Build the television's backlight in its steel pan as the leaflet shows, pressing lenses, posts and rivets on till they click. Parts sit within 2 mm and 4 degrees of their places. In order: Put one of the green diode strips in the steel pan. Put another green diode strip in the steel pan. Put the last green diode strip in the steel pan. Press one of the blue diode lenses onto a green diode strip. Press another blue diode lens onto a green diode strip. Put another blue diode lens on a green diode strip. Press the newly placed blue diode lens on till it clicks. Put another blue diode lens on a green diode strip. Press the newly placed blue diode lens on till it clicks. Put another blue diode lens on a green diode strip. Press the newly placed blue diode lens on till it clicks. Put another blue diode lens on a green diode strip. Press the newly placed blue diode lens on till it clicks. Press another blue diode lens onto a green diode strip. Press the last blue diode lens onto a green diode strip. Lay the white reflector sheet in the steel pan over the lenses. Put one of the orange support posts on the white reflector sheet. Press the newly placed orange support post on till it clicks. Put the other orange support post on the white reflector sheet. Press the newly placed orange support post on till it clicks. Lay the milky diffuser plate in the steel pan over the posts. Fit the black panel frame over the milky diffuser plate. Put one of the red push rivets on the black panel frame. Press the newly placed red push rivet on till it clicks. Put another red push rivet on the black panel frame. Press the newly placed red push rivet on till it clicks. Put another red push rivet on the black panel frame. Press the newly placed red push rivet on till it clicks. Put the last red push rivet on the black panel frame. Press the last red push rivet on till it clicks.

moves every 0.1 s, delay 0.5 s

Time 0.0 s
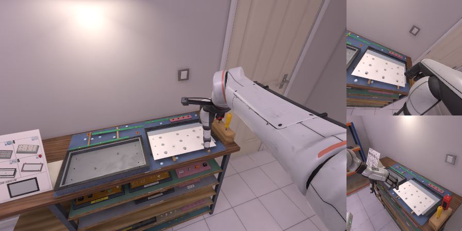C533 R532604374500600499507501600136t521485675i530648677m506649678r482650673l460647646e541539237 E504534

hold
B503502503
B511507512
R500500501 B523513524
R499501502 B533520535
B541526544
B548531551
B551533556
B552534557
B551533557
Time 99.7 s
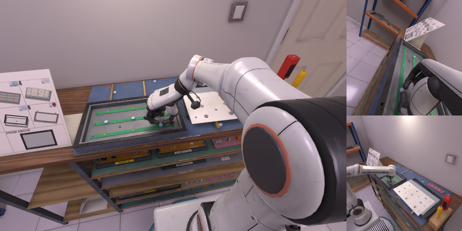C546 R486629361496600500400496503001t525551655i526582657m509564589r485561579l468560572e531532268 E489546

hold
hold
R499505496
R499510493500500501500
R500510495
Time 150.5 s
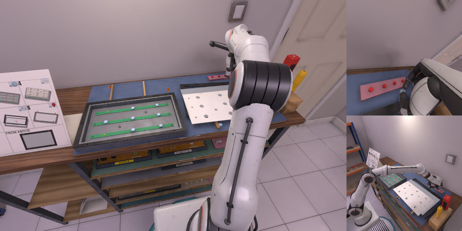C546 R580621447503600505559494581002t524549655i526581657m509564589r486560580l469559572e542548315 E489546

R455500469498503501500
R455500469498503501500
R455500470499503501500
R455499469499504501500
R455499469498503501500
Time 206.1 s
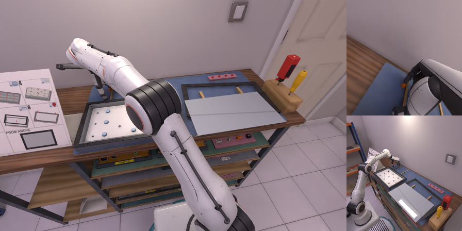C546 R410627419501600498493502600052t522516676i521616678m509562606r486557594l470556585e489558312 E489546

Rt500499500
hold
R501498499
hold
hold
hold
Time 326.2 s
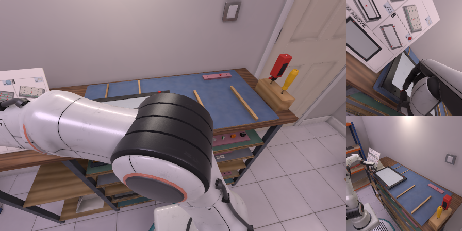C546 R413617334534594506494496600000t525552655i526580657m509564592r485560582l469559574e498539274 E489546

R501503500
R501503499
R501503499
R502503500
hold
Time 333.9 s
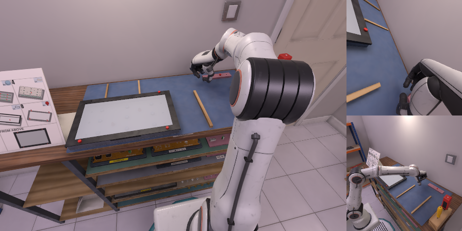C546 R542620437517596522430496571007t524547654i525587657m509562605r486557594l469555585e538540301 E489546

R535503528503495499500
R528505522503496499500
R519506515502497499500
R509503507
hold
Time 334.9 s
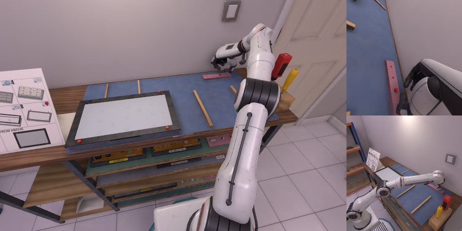C546 R575624465516594530418496557007t524547654i525587657m509562605r486557594l469555585e557570334 E489546

R498498498
hold
hold
hold
R498508497
R496516495
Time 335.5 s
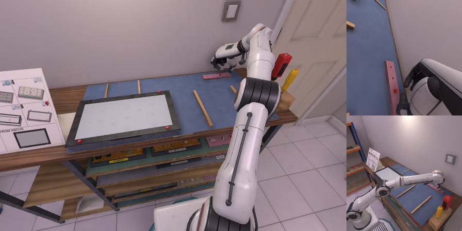C546 R575623465517594530418496557007t524547654i525587657m509562605r486557594l469555585e557570334 E489546

R496516495
R498509497
R499505498
R499503499
hold
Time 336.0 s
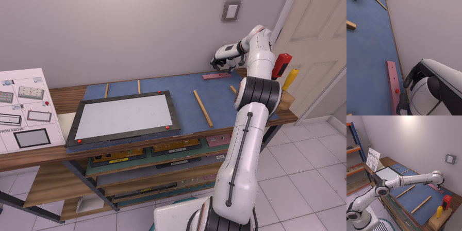C546 R574626464517594530418496557007t524547654i525587657m509562605r486557594l469555585e557569333 E489546

hold
Rt500504500i500495500
hold
Ri500495500
Rt500503500i501494500
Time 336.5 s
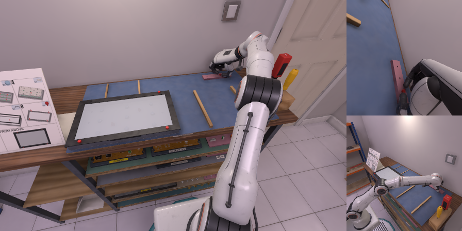C546 R573631463517594530418496557007t524547654i525587657m509562605r486557594l469555585e556567332 E489546

Rt500503500
Rt500503500i501494499
Rt500499500i500497499
Rt500501499i500497498m500500499r500500499l501500499
Rt501503498i501496498m500500495r500500496l501501496
hold
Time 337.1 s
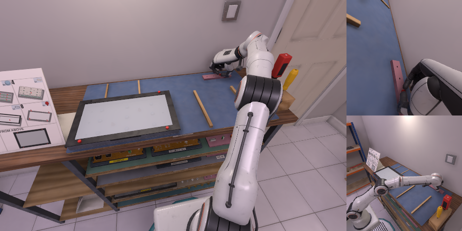C546 R573630463517594530418496557000t524551655i526581657m509562605r486557594l469555585e556567332 E489546

Rt501504498m500500495r500500496l501501496
Rm500500495r500500496l501501496
Rr500501496
Rm500500496r500501496l500501497
Rm500500496r500501496l500501497
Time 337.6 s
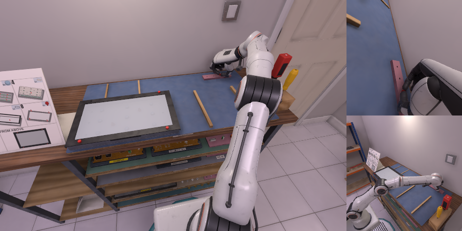C546 R573630463517594530418496557000t524551655i526579657m509562602r486557591l470556582e556567332 E489546

hold
R500499498m500501497r500501497l500501498
R500497498
R500495499r499502498
R500492499i500496498
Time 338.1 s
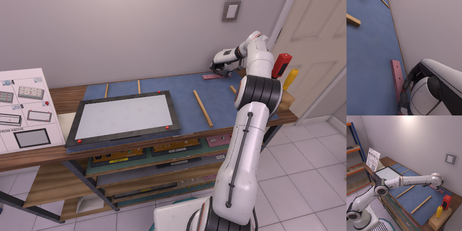C546 R573630463517594530418496557000t524551654i526579657m509562595r486558585l470557577e556567332 E489546

R500490499t500502499i500497498m500500502r500500501l501499501
R497485498m500500503r500499503l501499502
R490478495m500500503l501499503
R477476490500498500500i500497499m500500503r500500502
R463479485500497500500
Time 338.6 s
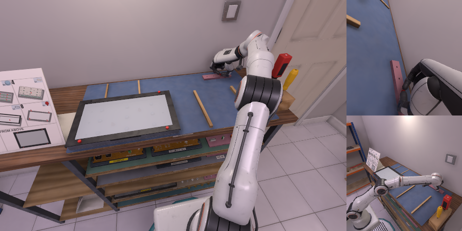C546 R573630463517594530418496557000t525551654i526579657m509563592r486560582l469559574e556567332 E489546

R454487482500497500500
R450492480500496500500
R450496479500496500500
R449498479500496500500t501503499
R450499480500496500500
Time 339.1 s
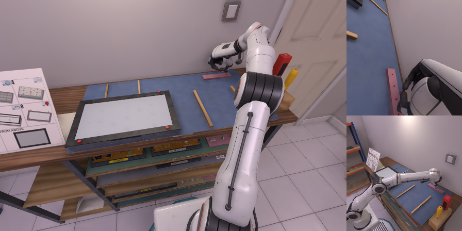C546 R567620460516594531417496556000t524551654i526579657m509563595r486559585l470558577e554563329 E489546

R449499480499496500500t501504498i501496498m500500499r500500499l500500499
R450499479499496501500m500500497r500501498l500500498
R450499479500496501500r500501497l500501498
R450499480500496501500
R450499480499496501500
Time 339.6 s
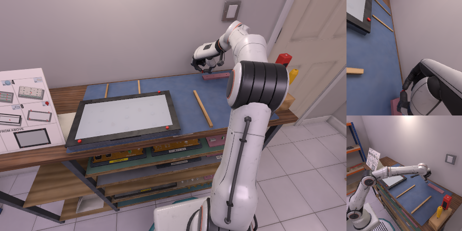C546 R539618450515593532414496550000t524551655i526579657m509563596r486559585l470558577e542549317 E489546

R450499480499496500500m500501499l501500499
R450498480500496500500
R450499479500496501500t500504499l501500500
R450499479500496501500t500503499i500497499m500499501r499500501
R451499480500496501500m500499502r500499502l500499502
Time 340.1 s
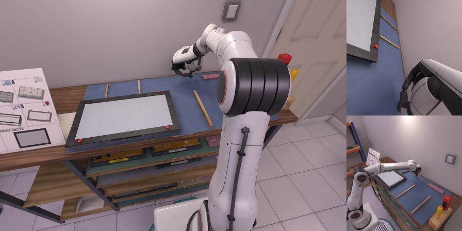C546 R511617440512594533410496544000t525551654i526579657m509563593r486560582l469558575e533542306 E489546

R450499480500496501500m500499503
R451499480500496501500r500499502l501499502
R450498480500496501500
R450498480500496501500m500500501
R451499480500496501500r500500501
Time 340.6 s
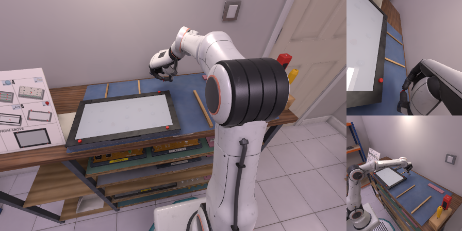C546 R483617429510594534407497538000t524551655i526579657m509563593r486560583l470558575e527539299 E489546

R451499479500496501500
R451498480500496501500
R450498479500495501500
R451499479500496501500
R450499480500496501500
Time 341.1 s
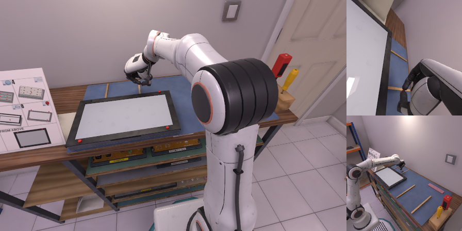C546 R456618418508594534405497531000t524551655i526579657m510562595r486559585l470557577e521538296 E489546

R451499480500496501500
R451499480500496501500
R452498480501496501500i501497498
R458498482500496501500t501504498r500500499
R466498486500497502500i501496498m500501499r500501498l500501499
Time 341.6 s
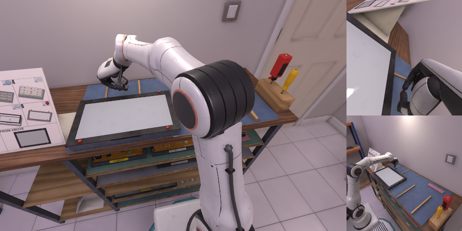C546 R428617408506594534403497524000t524551655i526579657m510562596r486559586l470557577e514539296 E489546

R479498491500498502500t501505498m500501498r499501497l500501498
R492499496m500501497l500501498
Rr500501498
Rt500503498
Rt500503499i500497499m500499501r500500501l501499501
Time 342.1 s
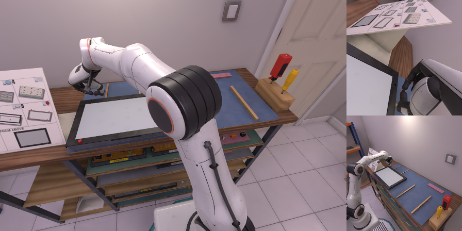C546 R402617398504594534402498518000t524551655i526579657m510562596r486559585l470557577e504543298 E489546

Rm500499503r500499502l501499502
Rr500499502
R503499500r500499502
hold
hold
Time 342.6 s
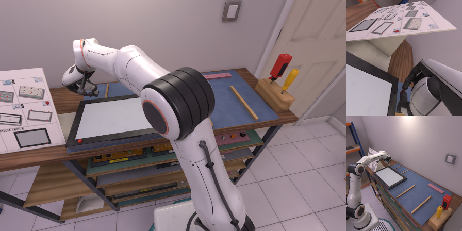C546 R398617396502594534401496516000t524551655i526579657m510563593r486560582l469558575e501544299 E489546

hold
R501504495
R500510492
R500509493
R500505497
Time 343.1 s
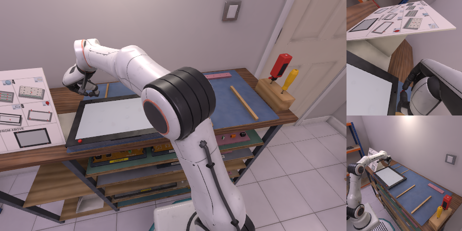C546 R399618396502594534401496516000t524551655i526579658m510562595r486559585l470557577e502544299 E489546

R501502499
R501503500
R502502500
R502502499
R501502499
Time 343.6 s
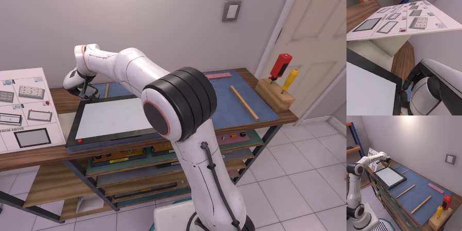C546 R398621394502594535401496516000t524551655i526579658m510562595r486559585l470557577e502544298 E489546

R501502500
R501502500
hold
hold
hold
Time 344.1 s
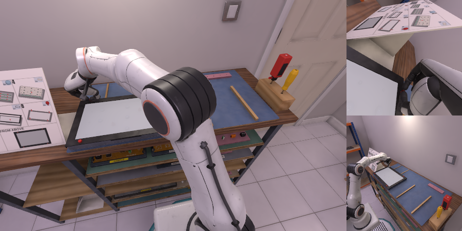C546 R398623394502594534401496516000t524551655i526579658m510562595r486559585l470557577e502544298 E489546

Rt500501500i500498499
Rt500499500i500499500
Ri500501500
Rt500498500i500502500
Rt500497500i500503500
Rt500494500i499507499m500500503r500500503l500499502
Rt500496500l501498504
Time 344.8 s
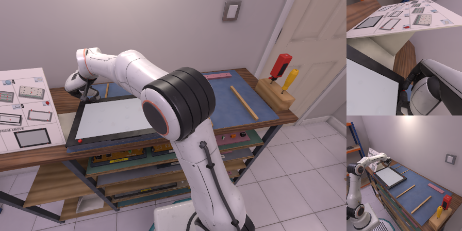C546 R398624395502594534401496516000t524552655i526580658m510562595r486559585l470557577e501544298 E489546

Rt500498500m499500503l501498504
Ri500500499m499500503r500500503l501499503
Rt500501500m499500503l500500503
R501498500497500500500m500500503r500500503
R502497501491500501500m500500503r500500503l500500502
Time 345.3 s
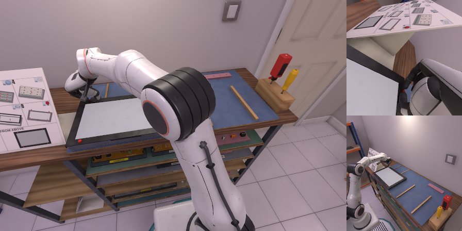C546 R398624395502594534401496516003t524548655i525583658m510562596r486558586l470557578e501544298 E489546

R504496503486500503500m500500503r500499502
R506497503485500503500m500500503r500499502
R510497503485500503500m500500503
R514498503484500503500
R514501502488500503500
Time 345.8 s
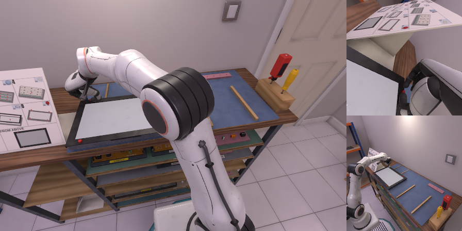C546 R398624395502595531401497516006t524547655i525587657m509562601r486558591l470555583e501544299 E489546

R507505501494500501500
R502509499
R501512499
R502515499
R503519499i499501503
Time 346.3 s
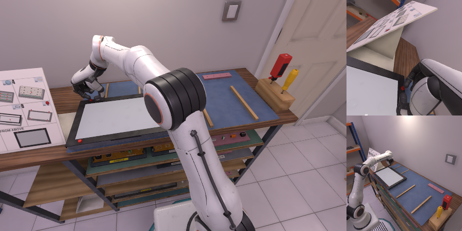C546 R403623395497600504402496517006t524547655i525587657m509561605r486557594l470555584e500549308 E489546

R503520498i499502504
R504520498i499502506
R504516498i498503507
R504510498i498503508
R503503498i498504508
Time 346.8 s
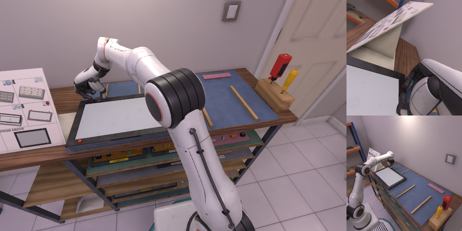C546 R403625395495600501402495518005t524547655i526585653m509561605r486557594l470555584e500551310 E489546

R503497498
R502496499i499504505
R502497499
hold
Ri499502500
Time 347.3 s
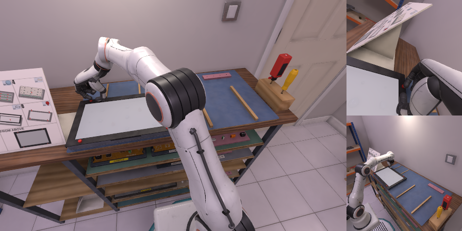C546 R403624395495600501402494518005t524547655i525585655m509561605r486557594l470555584e500550310 E489546

hold
R502492500500501500500t500497500i499505499
R504477500t500491500i499511498
R513464500501503500500t500486500i499513497
R524460499500507500500t496484508i498514506
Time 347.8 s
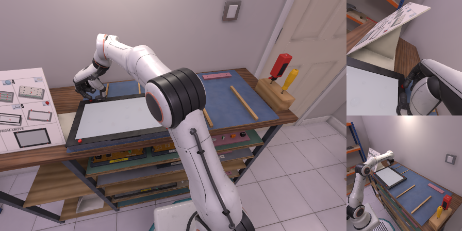C546 R404623395496600501402496517006t524547655i525587660m509561605r486557594l470555584e500550310 E489546

R535466499500510500500t496485515i498514517
R544476500500513500500t498488519i499506516
R549485500500515500500t501493512
R552492500500515500500t501496506i500501503
R552496500500515499500
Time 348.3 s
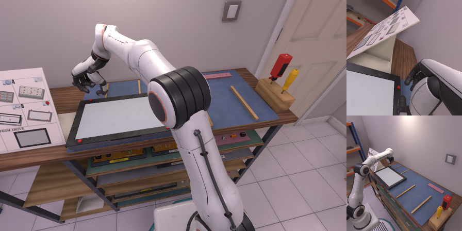C546 R407612395496600501402496521023t524536655i523600657m509562606r486557594l470555584e502548308 E489546

R552499501499515499500t500497500
R552499500499515499500t500500499
R553500500500515499500
R553500500500515498500
R553500501500516498500
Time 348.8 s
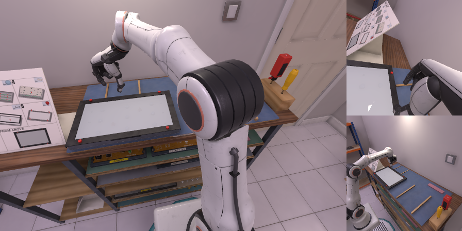C546 R432603395496600503411495546044t522521676i522611676m509562606r486557594l470555584e516538294 E489546

R552500501500516499500
R552500501500515499500
R552500501500515498500
R552499501500515498500
R552499501499515499500
